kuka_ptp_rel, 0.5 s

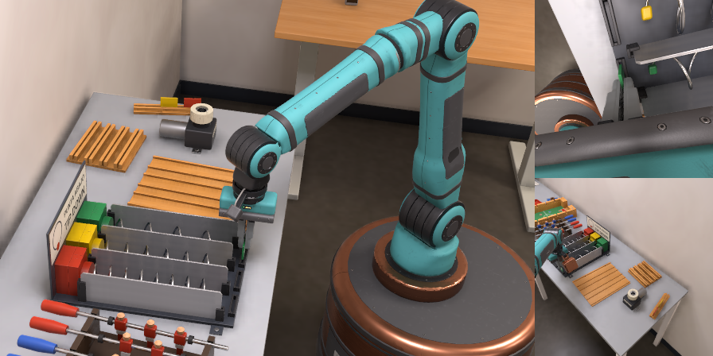R joints -58 8 101 0 71 136, 416 563 860, 0 0 -100, 98 19 0, 3. Base. Camera 51 1907 2013, 20 -79 -58, -95 -30 9

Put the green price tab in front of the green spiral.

PTP_REL {A1 0.02, A2 0.17, A3 0.65, A4 0.00, A5 -0.82, A6 -0.02}
GRIP(0.0)
